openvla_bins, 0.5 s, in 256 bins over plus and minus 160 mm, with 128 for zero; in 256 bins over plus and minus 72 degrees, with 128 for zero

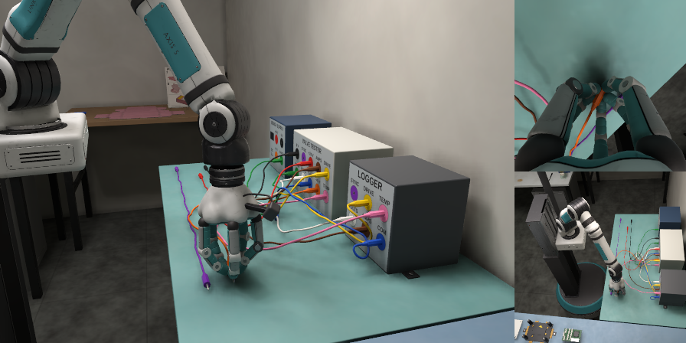R -45 166 714, 3 98 19, -99 1 12, 11, tips 0 -13 145, 16 -5 145, 7 10 143, -8 14 146, -15 -6 145. Base. Camera 393, -1 -96 -29

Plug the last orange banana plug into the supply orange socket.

122 96 144 128 128 128 0 128 135 123 120 130 120 123 121 121 132 120 121 136 131 121 128 128 128
